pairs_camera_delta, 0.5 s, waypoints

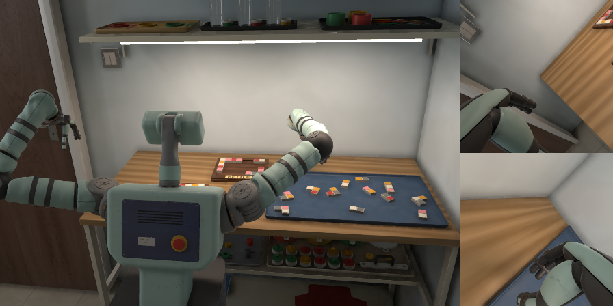R 353 31 1670, -5 92 40, 100 3 6, 31, tips 13 18 105, 18 61 106, 4 62 106. L -568 -38 1462, 4 91 41, -14 41 -90, 81, tips 13 10 103, 18 -89 104, 3 -90 105. Base. Camera 1643, -3 -91 -41

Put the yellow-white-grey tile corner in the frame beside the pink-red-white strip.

R: position x=+162 y=+33 z=-81 rotation rx=+0.2 ry=-3.7 rz=-4.2 grip=+1 thumb thumb_x=+0 thumb_y=+0 thumb_z=+0 index index_x=+0 index_y=+0 index_z=+0 middle middle_x=+0 middle_y=+0 middle_z=+0 | L: position x=+0 y=+0 z=+0 | base forward=+0 left=+0 turn_left=+0.0
